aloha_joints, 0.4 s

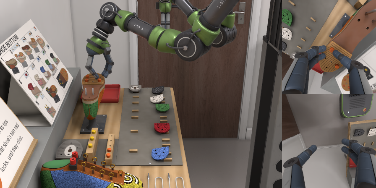R joints 41 -5 133 -30 -98 -142, 304 -491 244, 0 0 -100, 3 100 0, 65, tips 0 -41 146, 12 40 146, -12 40 146. L joints -34 26 80 -33 -88 -121, 583 -53 183, -4 -2 -100, 87 49 -5, 17, tips 0 18 146, 12 -15 146, -12 -16 147. Torso joints 780. Base. Camera 424 1307 710, 0 -91 -41, -100 0 -1
[-0.594, 0.461, 1.402, -0.576, -1.538, -2.107, 0.13, 0.000, 0.018, 0.146, 0.012, -0.015, 0.146, -0.012, -0.016, 0.147, 0.722, -0.094, 2.316, -0.525, -1.706, -2.472, 0.51, 0.000, -0.041, 0.146, 0.012, 0.040, 0.146, -0.012, 0.040, 0.146, 0.780, 0.000, 0.000, 0.000]

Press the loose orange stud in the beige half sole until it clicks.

[-0.576, 0.470, 1.343, -0.570, -1.487, -2.094, 0.12, 0.000, 0.017, 0.146, 0.012, -0.016, 0.146, -0.012, -0.016, 0.147, 0.723, -0.095, 2.316, -0.524, -1.705, -2.472, 0.51, 0.000, -0.041, 0.146, 0.012, 0.040, 0.146, -0.012, 0.041, 0.146, 0.780, 0.000, 0.000, 0.000]
